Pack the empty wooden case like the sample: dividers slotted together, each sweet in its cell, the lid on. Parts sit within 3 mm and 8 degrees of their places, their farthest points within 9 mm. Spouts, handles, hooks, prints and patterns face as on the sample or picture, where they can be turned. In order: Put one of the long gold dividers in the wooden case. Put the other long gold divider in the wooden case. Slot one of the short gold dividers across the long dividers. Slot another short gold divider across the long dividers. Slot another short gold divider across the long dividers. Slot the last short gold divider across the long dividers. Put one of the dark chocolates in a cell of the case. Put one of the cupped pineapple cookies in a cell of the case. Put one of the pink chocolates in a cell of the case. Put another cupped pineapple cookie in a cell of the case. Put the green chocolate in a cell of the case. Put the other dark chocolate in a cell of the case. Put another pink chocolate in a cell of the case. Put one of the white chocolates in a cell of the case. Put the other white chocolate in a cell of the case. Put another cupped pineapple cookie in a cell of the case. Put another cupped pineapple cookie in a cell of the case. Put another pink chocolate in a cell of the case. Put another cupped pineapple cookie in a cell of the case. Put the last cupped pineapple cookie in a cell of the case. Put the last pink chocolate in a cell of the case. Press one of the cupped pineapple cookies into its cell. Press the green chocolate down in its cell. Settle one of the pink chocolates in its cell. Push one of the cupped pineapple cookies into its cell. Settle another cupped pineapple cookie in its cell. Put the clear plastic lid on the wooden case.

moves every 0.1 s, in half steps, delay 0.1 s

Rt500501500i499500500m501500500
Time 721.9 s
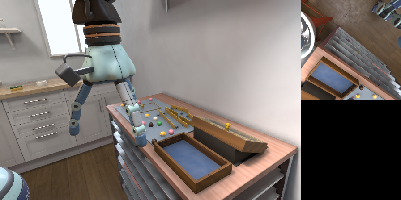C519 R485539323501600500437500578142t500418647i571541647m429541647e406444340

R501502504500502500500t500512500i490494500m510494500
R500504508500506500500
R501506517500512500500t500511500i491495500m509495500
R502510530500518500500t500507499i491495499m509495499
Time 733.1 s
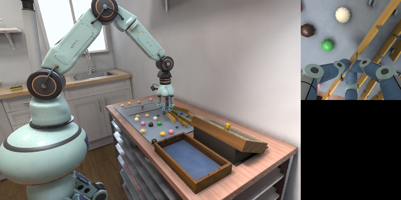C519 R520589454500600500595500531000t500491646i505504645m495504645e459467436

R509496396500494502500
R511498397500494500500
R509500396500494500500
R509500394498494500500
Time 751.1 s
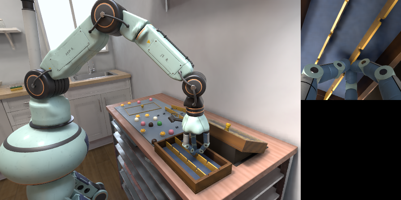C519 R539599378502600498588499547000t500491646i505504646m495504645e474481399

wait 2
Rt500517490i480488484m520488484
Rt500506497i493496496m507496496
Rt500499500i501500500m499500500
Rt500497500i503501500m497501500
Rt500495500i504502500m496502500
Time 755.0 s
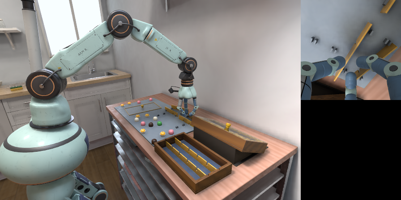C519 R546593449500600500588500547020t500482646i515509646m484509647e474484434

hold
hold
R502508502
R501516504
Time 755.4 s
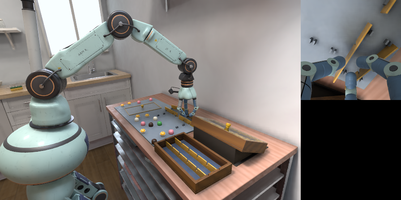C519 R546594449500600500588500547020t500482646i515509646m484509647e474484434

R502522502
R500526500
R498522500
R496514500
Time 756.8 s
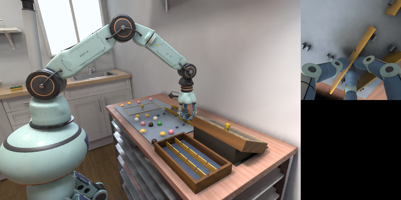C519 R546600450500600500588500547009t500488647i512507647m490506647e476487434

Rt500501499i495497499m500499499
Ri495497499m500499499
Rt500504498i498498498m503497498
Rt500514494i489493493m514491492
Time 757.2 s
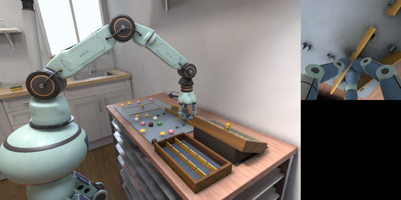C519 R546600450500600500588500547004t500489647i507505647m492506647e476487434

Rt500522489i480488485m524486484
Rt500526484i473483478m528482477
Ri474483477
hold
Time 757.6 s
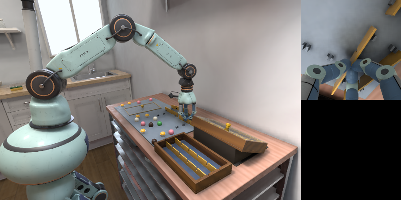C519 R546600450500600500588500547000t500492647i506505646m495505646e476487434

Ri475483478m525482478
Ri474483478
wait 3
R500494500
R500486500
R498470498
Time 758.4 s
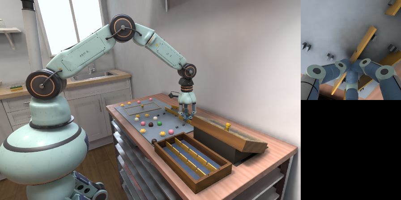C519 R546599450500600500588500547000t500492647i506505646m495505646e476487434

R497452496500498500500i474483477m524481479
R485446488500492500500
R467448476500484500500
R452460464500474502500
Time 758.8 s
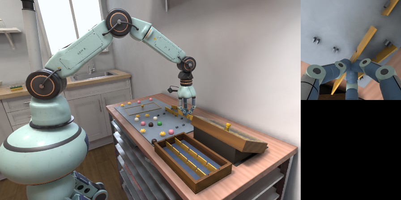C519 R544590448501600500587499549000t500492647i506505646m495505646e472481433

R443472453500468502500
R444484447500464500500
R446492445500462500500
R452496446500464502500
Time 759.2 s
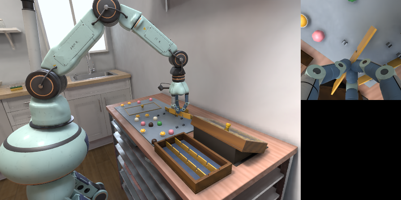C519 R531583437501600500571499570000t500492647i506505646m495505646e462467427

R457498444500462502500
R463500441500462502500t500523485i473483476m523480479
R471500440500464502500
R477500441500464500500
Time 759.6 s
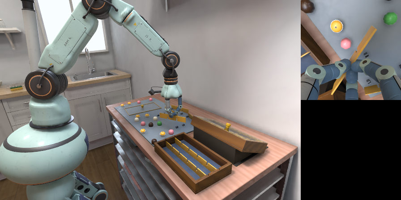C519 R523583426500600501551499586000t500492647i506505646m495505646e458463423

R481500441500462500500i474484478
R487500440500462502500
R493500439500462502500
R500500437500464500500m527483477
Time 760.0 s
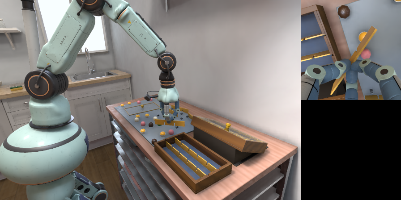C519 R519583413500600501525499597000t500492647i506505646m495505646e456461417

R506500436500464500500
R512500435500462500500
R518500436498462500500
R522502434498464500500
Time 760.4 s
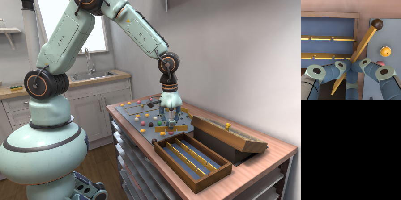C519 R520583399500600501497499600000t500492647i506505646m495505646e458462411

R528502433500464500500
R534504434500464500500
R540508434500464498500
R540516440500468498500
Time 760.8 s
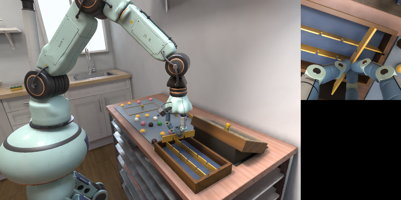C519 R527584382499600501466499594000t500492647i506505646m495505646e464468402

R536524450500478500500
R527526463498488500500
R515522480
R507516493
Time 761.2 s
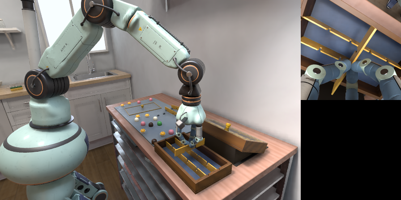C519 R534588373499600501453499589000t500492647i506505646m495505646e468475397

hold
hold
hold
R500500502498502498500
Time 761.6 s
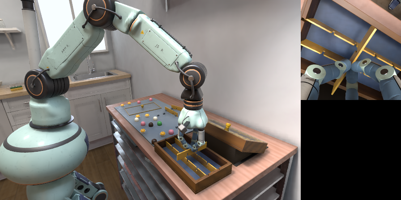C519 R535590372500600500453500588000t500492647i506505646m495505646e470476397

R500502502494502497500
R500504500494502497500
R500504500496502498500
hold
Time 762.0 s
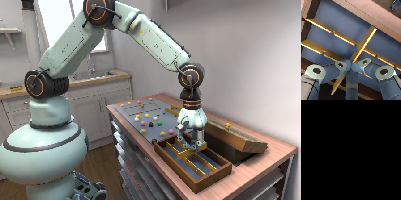C519 R535591372502600497455503589000t500492647i506505646m495505646e469475398

R500502500
hold
hold
hold
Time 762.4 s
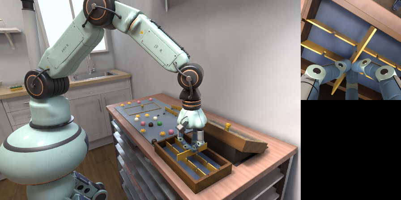C519 R535591372502600497455504589000t500492647i506505646m495505646e469476398

R500504500
R500508500
R500510500
R500510500
R500510500
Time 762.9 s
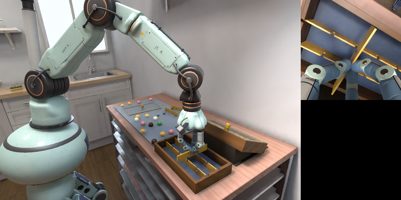C519 R535593372502600497455504589000t500492647i506505646m495505646e470476398

R500510500
R500512500
R500512500
R500510500
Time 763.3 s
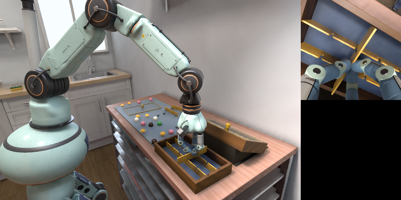C519 R535595372502600497455504589000t500492647i506505646m495505646e471478397

R500510500
R500512500
R500512500
R500512500
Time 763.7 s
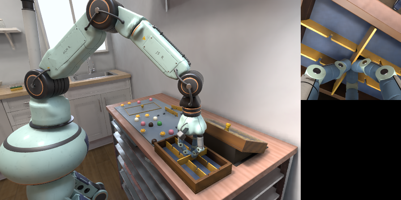C519 R535597372502600497455504589000t500492647i506505646m495505646e472479397

R500512500
R500512500
R502510500
R500508500
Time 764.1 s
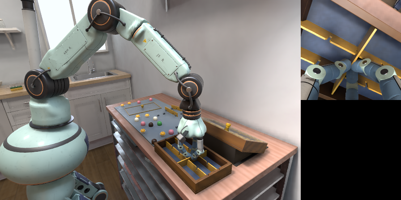C519 R535600372502600497455504589000t500492647i506505646m495505646e472480397

R500504500
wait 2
Rt500513493i486491490m514490490
Rt500501500i499500500m501500500
Rt500498500i502501500m498501500
Rt500496500i503502500m497502500
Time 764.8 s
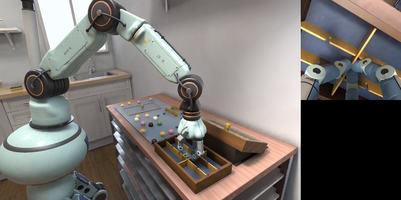C519 R535600372502600497455504589000t500492647i507505646m495506646e472480397

Rt500494499i504502499m494502499
Rt500494499i505502500m494501500
Rt500496499i506502501
Rt500499500i507501502m494500502
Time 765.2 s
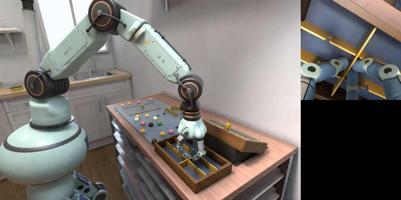C519 R535600372502600497455504589008t500486647i508507645m492507645e473480397

Ri508501502m493500502
Ri508501503m492500503
Ri509501503m491500502
Rm490501503
R500498500i510502504m490501503
R500488500m489501503
R497476506500502500500i510502503m490501503
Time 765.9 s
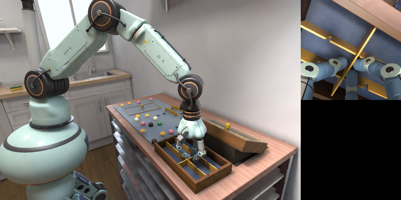C519 R535600372502600497455504589011t500485647i511507645m490507645e472480397

R492466513500508500500i507502502
R486464529500514500500i501500501m499501501
R476474545500524500500i495499499m505500499
R473482559500530500500i494499498m506500499
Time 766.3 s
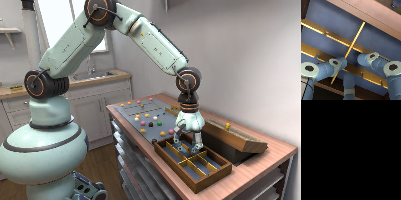C519 R533593375502600497460504592023t500485647i520509649m481508648e469475399

R472488563500534500500i495499498
R474494567500536500500
R478498568500538500500
R484500565502538500500
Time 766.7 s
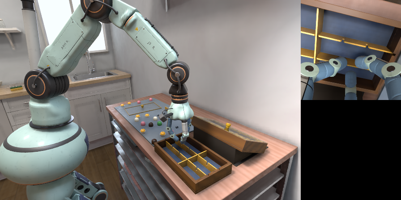C519 R527591389502600496485504599016t500485647i514508647m486508647e465469407

R488500563502536500500
R492500562502536500500
R496500562502538500500
R501500561502538500500
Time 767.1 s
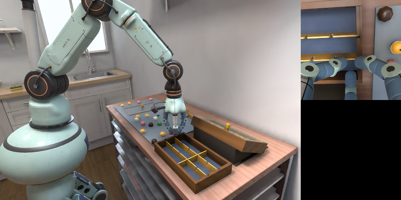C519 R524591403501600497513503599015t500485647i514508647m486508647e463466414

R505500559500536500500
R511500560500538500500
R515500556502536500500
R519500555502538498500
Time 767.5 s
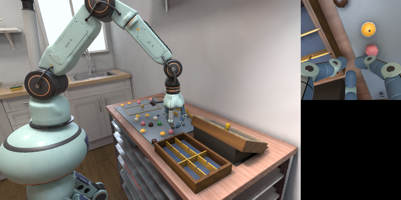C519 R525591417500600497541503591015t500485647i513508647m486508647e463467420

R524500553500538498500
R528500554500536500500
R532500552502536500500
R536500549502538498500
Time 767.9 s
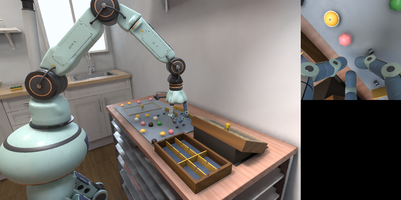C519 R531590430500600498567502574015t500485647i513508647m486508647e466471426

R542502550502538498500
R546502548500536500500
R550502549500536500500
R553502545502536498500
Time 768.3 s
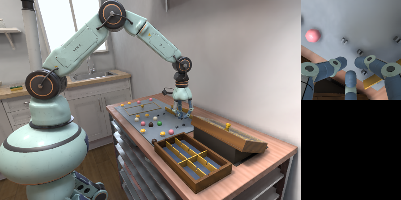C519 R539591440499600499583501555015t500485647i513508647m486508647e470477430

R555502543502536498500
R552504537500530498500
R549508530500522498500
R537510523500514498500
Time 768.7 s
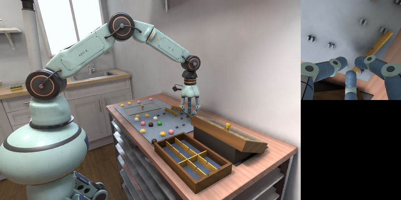C519 R550591449499600499595501532015t500485647i513508647m486508647e476487434

R524512515
R513510508
R506504503
hold
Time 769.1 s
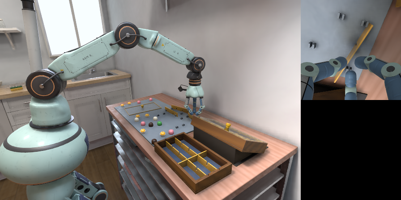C519 R556593453500600500597500526015t500485647i513508647m486508647e479494435

hold
hold
R502508500t500497500i502501500m498501500
R502516502
R502524502
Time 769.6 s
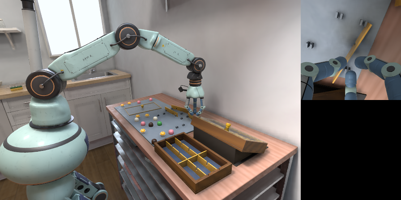C519 R557594453500600500597500526017t500483647i514508647m486508647e480495435

R502526500i501501500
R500520500
R496514500
hold
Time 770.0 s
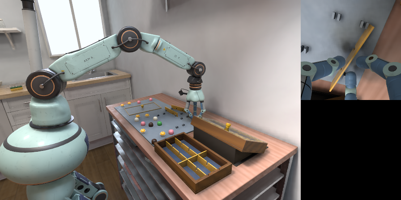C519 R557599453500600500597500526020t500482647i515509647m485509647e481498436

R498502500
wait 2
Rt500505500i496497500m505497500
hold
Rt500505500i496497500m506497499
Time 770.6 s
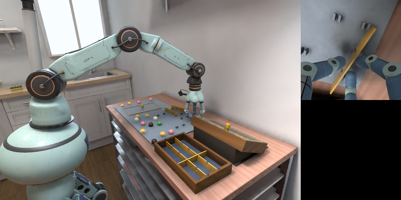C519 R556600453500600500597500526016t500484647i514508647m486508647e481498436

Rt500505500i495498500m506497499
Rt500505500i495498500m505497500
Rt500505500i495498500m504497500
Rt500500499i495497500m500499500
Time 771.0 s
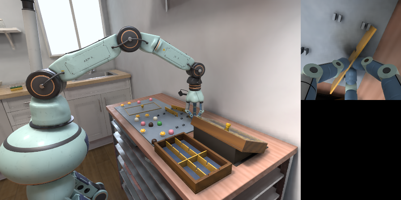C519 R556600453500600500597500526005t500489647i509506647m492505647e481498436

Rt500502499i496497499m502498499
Rt500511494i489493492m513492492
Rt500520489i480488484m523487483
Rt500525484i474484476m529483475
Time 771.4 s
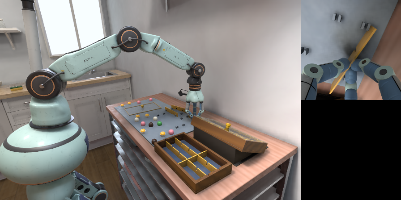C519 R556600453500600500597500526000t500490646i506504646m494504646e481498436

Ri475484478m527483477
Rt500522486i474484478
Ri475484478
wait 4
R500494500
R500484500
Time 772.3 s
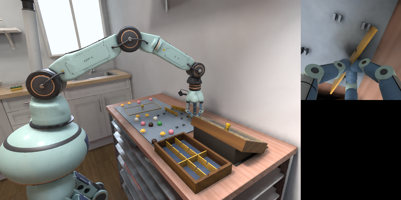C519 R556600453500600500597500526000t500491646i505504646m495504646e481498436

R498472500
R496458498500502500500
R482454484500508500500
R462460467500516500500
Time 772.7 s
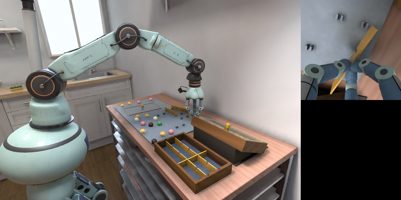C519 R556593453500600500597500525000t500491646i505504646m495504646e478491435

R444472449500526500500
R432482433500532502500
R431490423500536502500
R435496419500538500500
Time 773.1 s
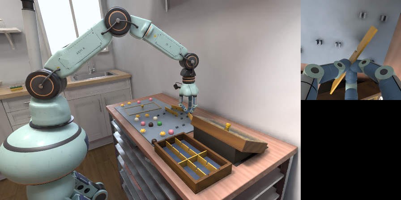C519 R543587440500600500600500504000t500491646i505504646m495504646e470476428

R444500418498538500500
R452500417498538502500
R462500417500538502500
R470500416500538502500
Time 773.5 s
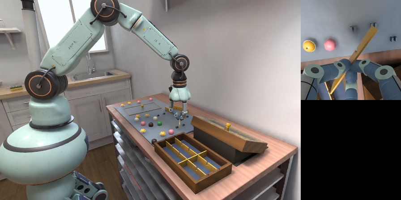C519 R531587422500600500597500475000t500491646i505504646m495504646e464468420

R481500413500538500500
R487500410500538500500
R495500411498538502500
R503500410498538502500
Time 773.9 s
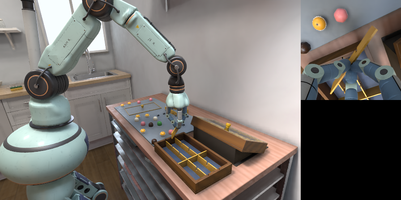C519 R527587405500600501587500451000t500491646i505504646m495504646e463467413

R513500409498538500500
R522500406498538500500
R530500403500538500500
R538502402500538500500
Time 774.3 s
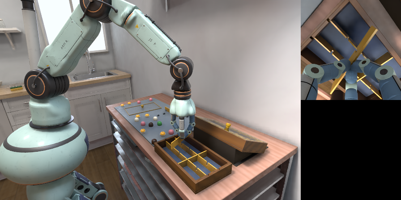C519 R531587382499600500567500425000t500491646i505504646m495504646e466472401

R541506410498534500500
R540510424498526500500
R531512445498516500500
R518514470
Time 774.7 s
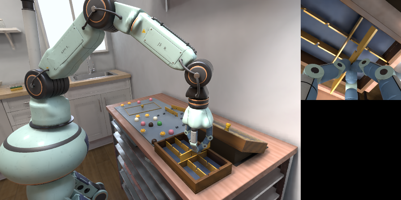C519 R538588365499600500549501413000t500491646i505504646m495504646e471479393

R508510487
R503506494
R502502498500500498500
hold
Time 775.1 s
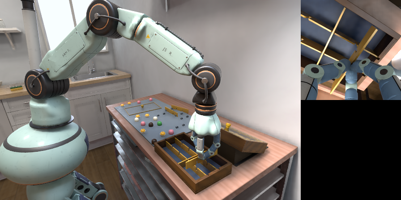C519 R541590360499600500547500412000t500491646i505504646m495504646e473483391

hold
R500504502500500502500
R500508502
R500506500502500502500
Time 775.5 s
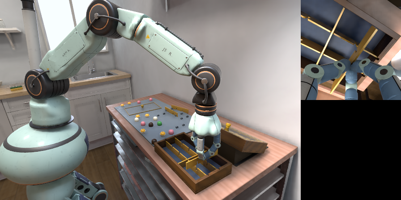C519 R541591360499600500547500412000t500491646i505504646m495504646e473484390

hold
R500500500500500500500
hold
hold
